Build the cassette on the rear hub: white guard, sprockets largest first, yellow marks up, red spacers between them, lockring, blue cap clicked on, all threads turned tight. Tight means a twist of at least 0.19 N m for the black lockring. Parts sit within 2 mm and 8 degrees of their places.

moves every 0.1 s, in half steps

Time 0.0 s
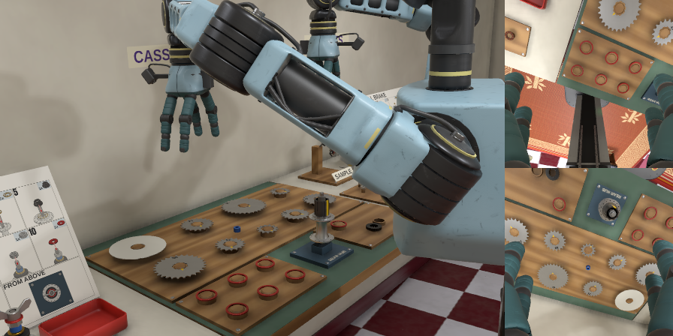C516 R541545549500600500466500406112t519434631i519566631m481566631r481434631e616508551 L471554484500600500534500594112t519566631i519434631m481434631r481566631e498513410

R503502497 L504502494
R502502495498500501500
R497504488493496505500e494504507
R491508478483490512500e499508507
R480510463473482523500e506516508
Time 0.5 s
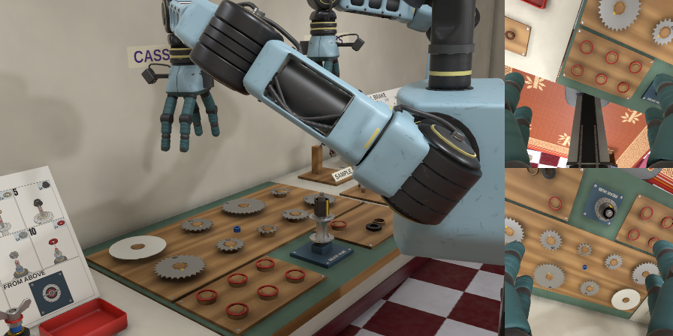C516 R540546548498600496467496406112t519434631i519566631m481566631r481434631e616509552 L471554484500600500534500594112t519566631i519434631m481434631r481566631e499513410

R466510447460474534500e512524512
R453502431449470548500e516532517
R441488419437468562500e519540520
R429466411429470578500e523550523
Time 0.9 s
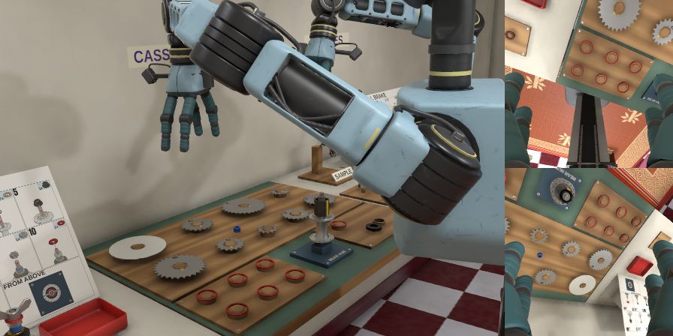C516 R532546538478592469487466407112t519434631i519566631m481566631r481434631e620513553 L471554484500600500534500594112t519566631i519434631m481434631r481566631e499513410

R420436415422476592500e524558525
R411406429419490604500e521568528
R407380461417508612500e515576530
R405370502419530611500e508582534
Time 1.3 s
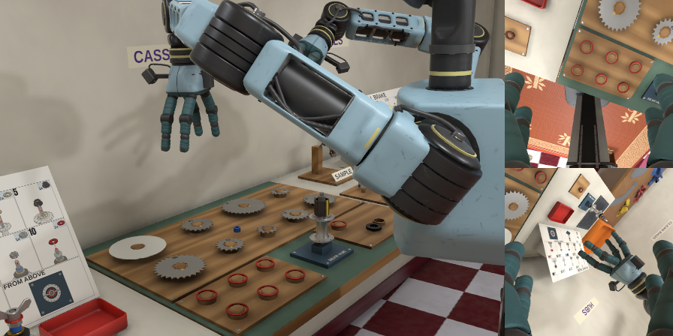C516 R517532525442547433525432431112t519434631i519566631m481566631r481434631e625522556 L471554484500600500534500594112t519566631i519434631m481434631r481566631e498513410

R408380548422554598500e499584533
R408416589427574575500e489588535
R406476616435588541500e478586535
R408552615445590504500e467584536
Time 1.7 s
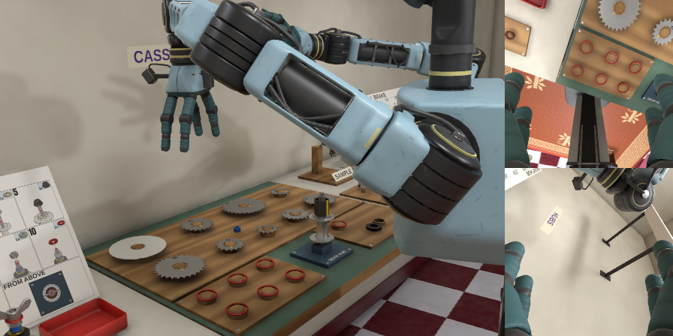C516 R501514537413486453540424449112t519434631i519566631m481566631r481434631e625535561 L471554484500600500534500594112t519566631i519434631m481434631r481566631e498513410

R416626588459582465500e453570533
R437672546476566434500e446562532
R467688499495546413500e444544526
R502684454511522399500e443530524
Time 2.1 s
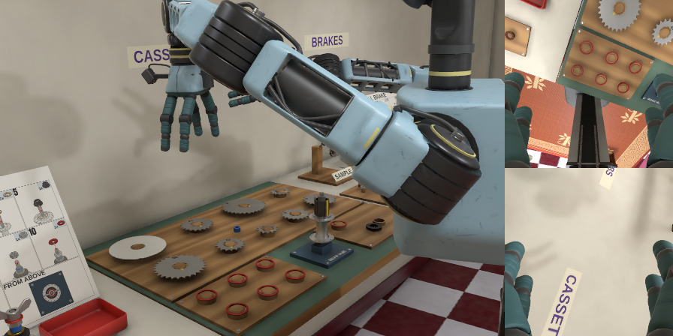C516 R488537551400505493499410456112t519434631i519566631m481566631r481434631e619546565 L471554484500600500534500594112t519566631i519434631m481434631r481566631e498513410

R535676420523496392500
R558662406533470388500
R560644407537444388500e400498521 Le503510527
R546614419534422396500e379480517
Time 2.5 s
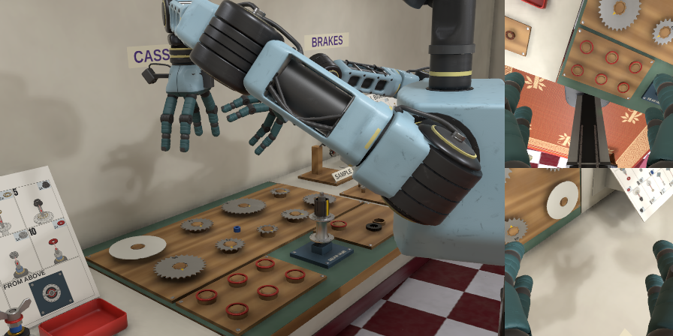C516 R495566538422561491454433441112t519434631i519566631m481566631r481434631e608548569 L471554484500600500534500594112t519566631i519434631m481434631r481566631e499513410

R526580433528410412500e367462509
R514550442519406427500e369454499
R507524449508412442500e381458490
R507506456501420456500e397458483
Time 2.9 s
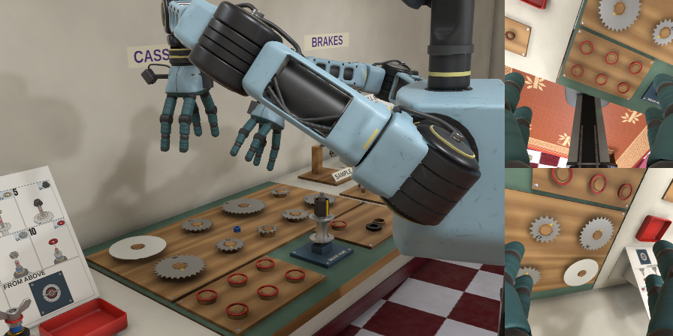C516 R499577528467590472468461414112t519434631i519566631m481566631r481434631e588542570 L471554484500600500534500594112t519566631i519434631m481434631r481566631e498513410

R508494462497432467500e415462480
R508488468494444476500e432466479
R507486475495456483500e446476482
R506490482495470489500e461484486
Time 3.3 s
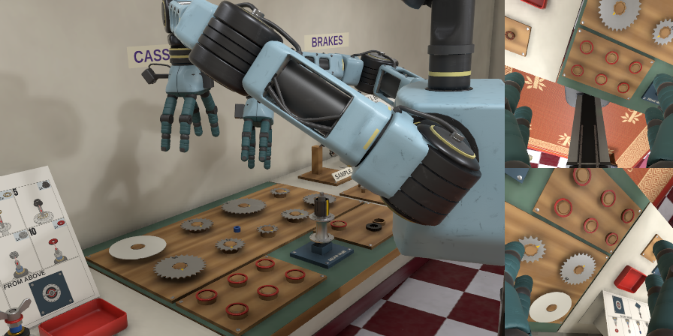C516 R501576522494592462494462408112t519434631i519566631m481566631r481434631e576536567 L471554484500600500534500594112t519566631i519434631m481434631r481566631e498513410

R503494488497482493500e476490491
hold
hold
hold
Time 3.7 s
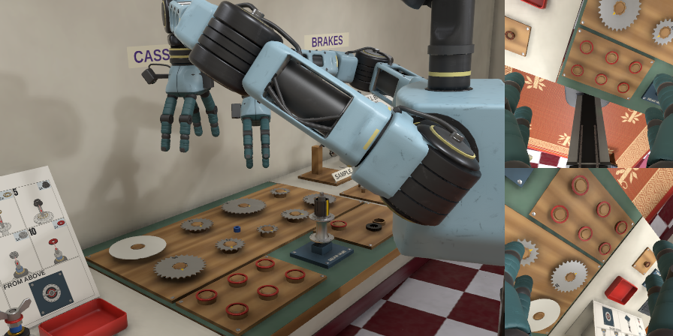C516 R501575521500592461500461408112t519434631i519566631m481566631r481434631e574534566 L471554484500600500534500594112t519566631i519434631m481434631r481566631e499513410

hold
hold
hold
R502502495
R504502494
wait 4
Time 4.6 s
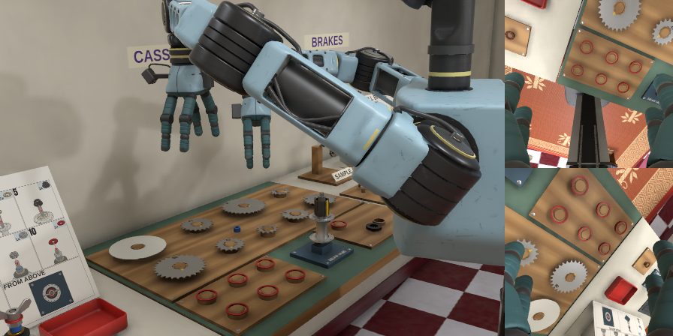C516 R501575521500592461500461408112t519434631i519566631m481566631r481434631e574534566 L471554484500600500534500594112t519566631i519434631m481434631r481566631e498513410

B504503496
B513508487
B523513477
B532518468
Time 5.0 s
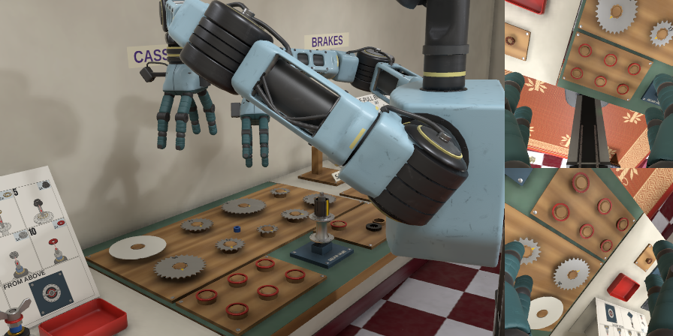C516 R500575523499592461497461408112t519434631i519566631m481566631r481434631e572534565 L468554487500600500538500593112t519566631i519434631m481434631r481566631e492513413

B540523461
B546526455
B550528451
B552529448
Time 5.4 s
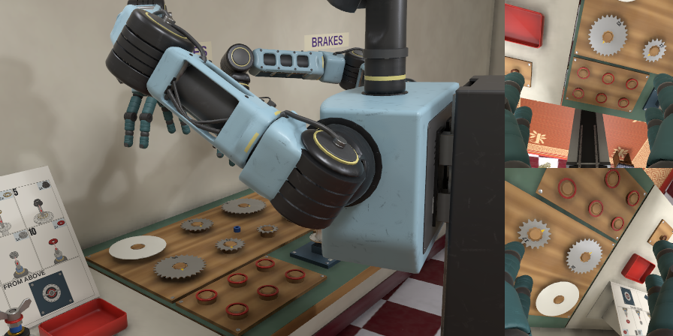C516 R487576530494592461485461409112t519434631i519566631m481566631r481434631e568534564 L451555499501600500549500587112t519566631i519434631m481434631r481566631e468513423

B552529448
B550528450
B546526454
B540522460
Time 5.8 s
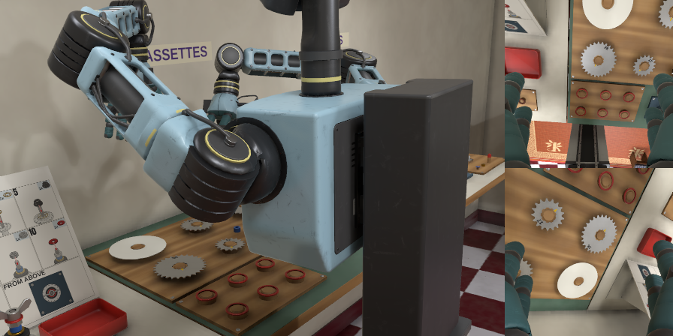C516 R479575541488592462472461413112t519434631i519566631m481566631r481434631e564535562 L439554516500600500561500579112t519566631i519434631m481434631r481566631e443512437

B532518468
B523514477
B514509486
hold
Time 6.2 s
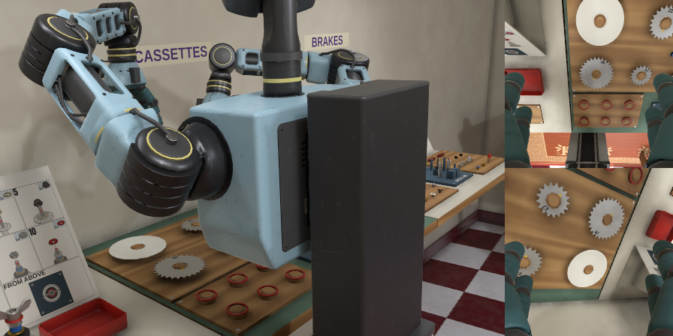C516 R474575547486592463465461415112t519434631i519566631m481566631r481434631e561535561 L432555525500600500567500574112t519566631i519434631m481434631r481566631e431512446

hold
R503500497
L502504495
hold
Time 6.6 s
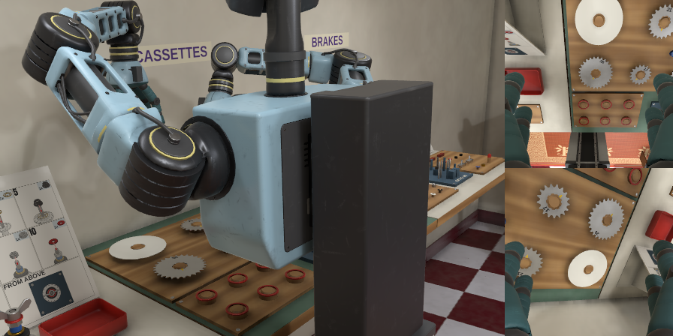C516 R475575547485592463465461415112t519434631i519566631m481566631r481434631e561535561 L433554524500600500567500574112t519566631i519434631m481434631r481566631e431512446

hold
hold
hold
R488508503t500503500i500497500m500497500r500503500 L496520491506496498500t500497500i500504500m500504500r500496500
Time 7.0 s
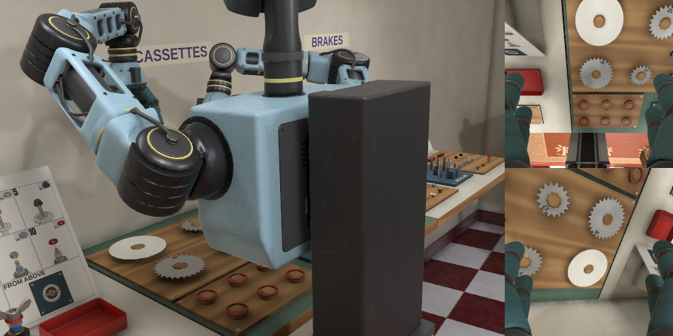C516 R474575547485592463465461415112t519434631i519566631m481566631r481434631e561535561 L433555524500600500567500574112t519566631i519434631m481434631r481566631e431512446

R467518514t500512500i500488500m500488500r500512500 L485544491509492496500t500488500i500512500m500512500r500488500
R441542519t500512500 L475582491517484493500t500488500i500512500m500512500r500488500
R422566520t500511500i500489500m500489500r500511500 L471612493522480491500t500489500i500511500m500511500r500489500
R412586518t500511500i500489500m500489500r500511500 L473630494525476487500t500489500i500511500m500511500r500489500
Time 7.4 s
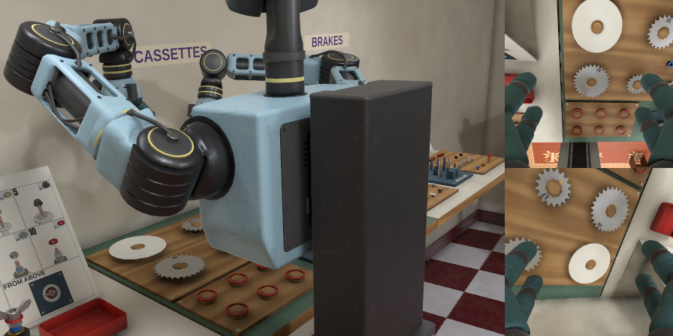C516 R466581551486592463465460415092t519447631i519554631m481554631r481446631e553535562 L430565524503600507562493578092t519554631i519446631m481446631r481554631e424516441

R409594517t500511500i500489500m500489500r500511500e384530493 L477638492527474486500t500489500i500511500m500511500r500489500
R410598514503500501500t500511500i500489500m500489500r500511500e381534486 L478640494526474485500t500489500i500511500m500511500r500489500
R412600514t500511500i500489500m500489500r500511500e378544478 L478640494526474485500t500489500i500511500m500511500r500489500
R414600513t500511500i500489500m500489500r500511500e376554470 L475640493523476483500t500489500i500511500m500511500r500489500
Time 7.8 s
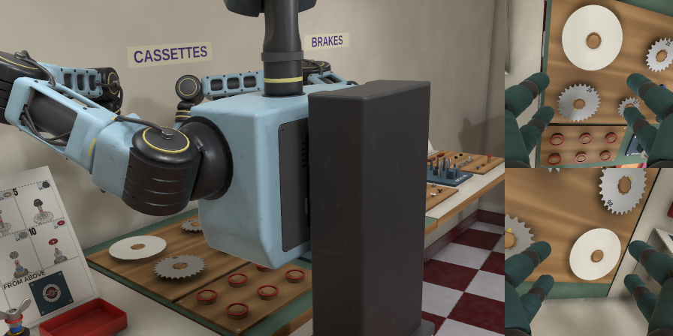C516 R451596554486592463466461415066t519460631i519542632m481542632r481458632e537540561 L425588525509597522548476584066t519540631i519458631m481458631r481542631e415525434

R415604510t500511500i500489500m500489500r500511500e376562459 L473640492522478484500t500489500i500511500m500511500r500489500
R420606506t500512500i500489500m500489500r500511500e376566449 L472640490519482488500t500488500i500512500m500512500r500488500e475580493
R428604500t500512500i500488500m500488500r500512500 L473636492515486489500t500488500i500512500m500512500r500488500e483582505
R447594492503500501500t500513499i500488499m500488499r500512499 L480620498510490493500t500487500i500513500m500513500r500487500e493574518
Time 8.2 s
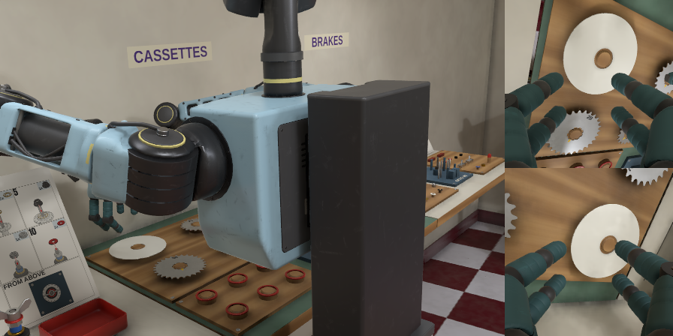C516 R437613556487592463466461415039t519474632i519530632m481530632r481470632e520549556 L421611524514593534536463586039t519526632i519471632m481471632r481529632e410536430

R466580486t500513499i500487499m500487499r500513499 L488596503t500487499i500513499m500513499r500487499
R483552486t500506500i500487500m500487500r500513500 L497560503t500494499i500512499m500512499r500488499
R498526490t500505500i500495500m500495500r500505500 L501530502t500495500i500506500m500506500r500494500
Ri500495500m500495500r500505500 L504510498i500505500m500505500r500495500
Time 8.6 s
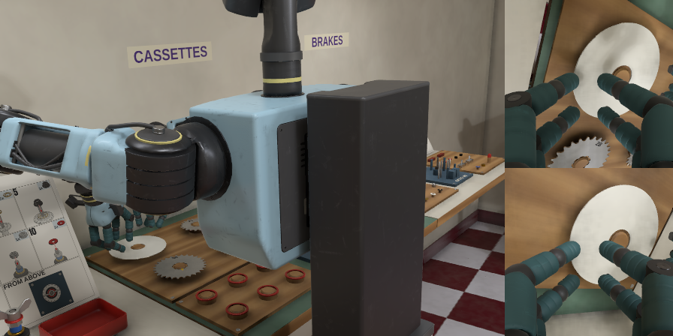C516 R431623555487592463466461415015t519485631i519516631m481516631r481484631e513555551 L419623525515592536534461586015t519515631i519484631m481484631r481516631e409542432

Rt500503499i500496499m500496499r500504499 Lt500496499i500505498m500505498r500495498
R508500494501500502500t500506498i500490497m500491497r500509497 Lt500499500i500501500m500501500r500499500
Rt500501500i500498499m500498499r500502499 Li500501500m500501500r500499500
Rt500503499i500495498m500494498r500505498
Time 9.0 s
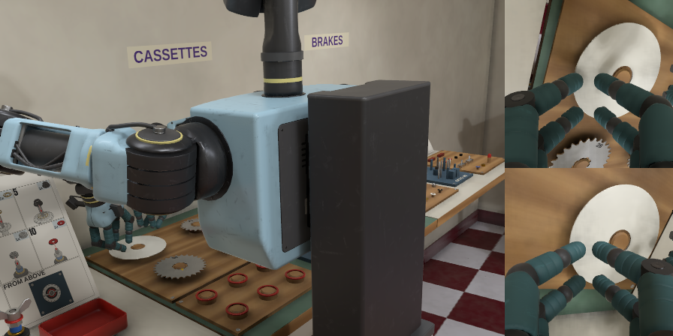C516 R431624555486592463466461414004t519490630i519510630m481511630r481489630e513555552 L419624525514592536534461586010t519513631i519487631m481487631r481513631e409543432

Rt500497501i500503501m500502501r500498501
hold
Rr500497502
R510498498m500502501 L504500494
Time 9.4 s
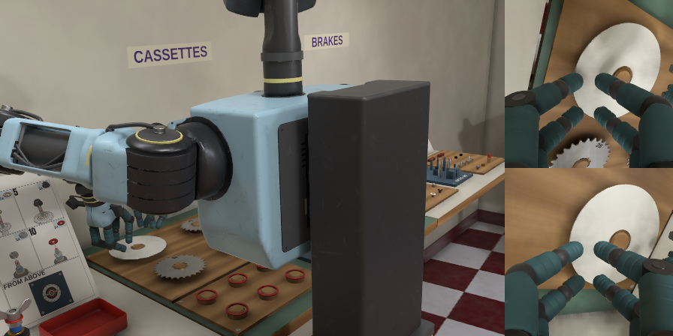C516 R431624555486592463466461414009t519487631i519512630m481512630r481488631e513555552 L419624525514592536534461586010t519513631i519487631m481487631r481513631e409543432

Ri500501501
hold
L505500496
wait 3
R508512494 L506514498
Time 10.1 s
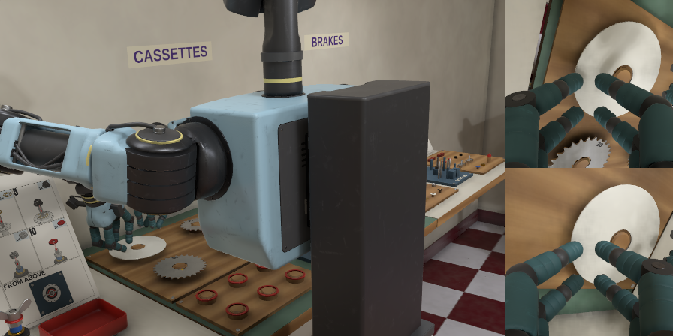C516 R431623555486592463466461414010t519487631i519513631m481513631r481487631e514555552 L419623525514592536534461586010t519513631i519487631m481487631r481513631e409542432

R511526495 L508526499
R513534494 L508536499
R513534494 L506534498
R509524492 L506524499
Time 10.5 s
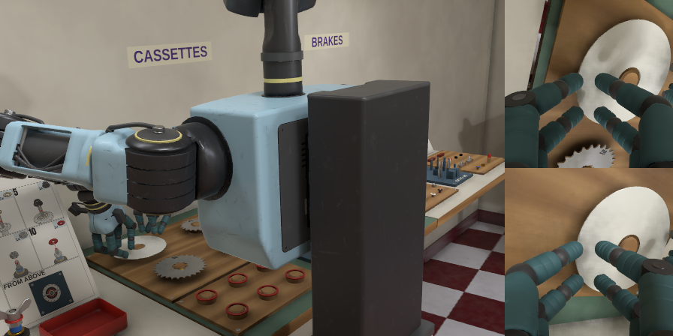C516 R432628555486592463466461414010t519487631i519513631m481513631r481487631e513557551 L420628525514592536534461586010t519513631i519487631m481487631r481513631e410545433

R506512489 L507512501
R505502487 L508504503
R504500485 L507502506
R505498487 L507500506
